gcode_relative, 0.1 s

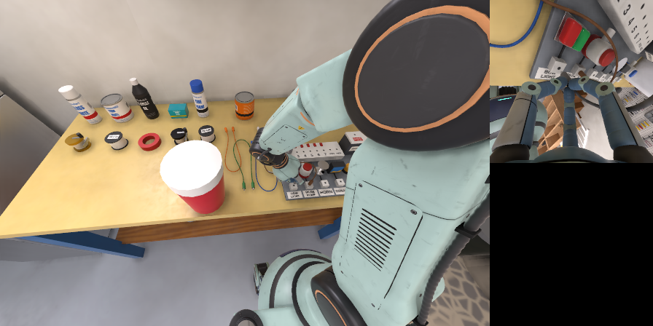R 336 -19 90, 0 -56 -83, 1 -83 56, 5, tips 0 -16 147, 7 0 142, -8 0 143. Base. Head -5 55. Camera 40 204 639, 57 -5 -82, -9 -100 0

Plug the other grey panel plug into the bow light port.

G91 G1 X0.1 Y0.2 Z-3.5 A0.0 B0.0 C0.0 S4.4
